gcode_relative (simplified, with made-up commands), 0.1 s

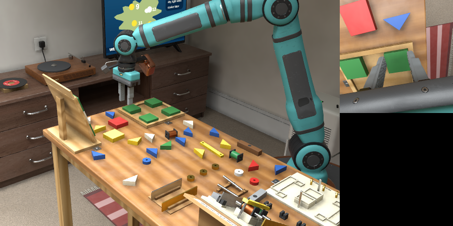R 643 -437 62, 3 1 -100, 16 -99 0, 40. Base. Camera 1343 897 702, -51 -75 -42, -83 55 3

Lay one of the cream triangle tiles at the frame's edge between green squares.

G91 G1 X23.7 Y0.7 Z0.9 A0.4 B-1.9 C1.7 S40.2
